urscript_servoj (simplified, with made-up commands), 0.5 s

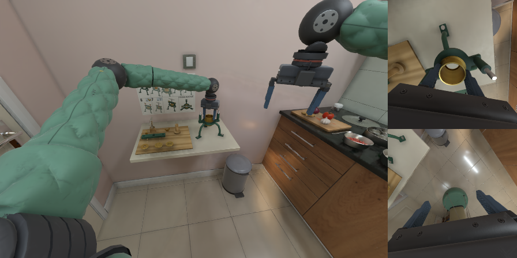R joints 112 39 -84 115 114 -100 79, 617 -80 362, 0 0 -100, 0 -100 0, 110. L joints 110 39 -117 86 106 -77 44, 891 257 119, 0 0 -100, 3 -100 0, 55. Torso joints 565. Camera 146 37 533, 76 34 -55, 41 -91 0
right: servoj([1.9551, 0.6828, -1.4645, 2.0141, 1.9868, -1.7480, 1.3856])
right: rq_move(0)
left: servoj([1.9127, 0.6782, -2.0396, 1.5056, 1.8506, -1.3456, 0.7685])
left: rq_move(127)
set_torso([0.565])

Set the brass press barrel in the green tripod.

left: servoj([1.9103, 0.6778, -2.0430, 1.5062, 1.8508, -1.3402, 0.7685])
left: rq_move(96)
